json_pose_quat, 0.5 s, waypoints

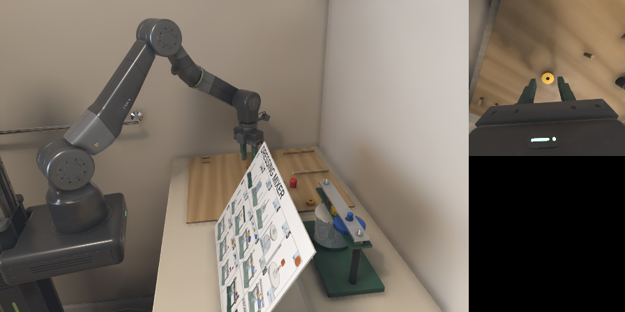R 624 219 47, 0 -1 -100, 50 -87 0, 43. Base. Camera 333 -893 632, 19 88 -44, 97 -23 -5
{"arm": {"position": [0.624, 0.219, 0.047], "rotation": [0.003, 0.966, 0.258, -0.001], "gripper": 0.043}, "base": [0.000, 0.000, 0.000]}

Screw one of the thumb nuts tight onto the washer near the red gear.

{"arm": {"position": [0.625, 0.217, 0.022], "rotation": [0.002, 0.966, 0.258, 0.000]}}
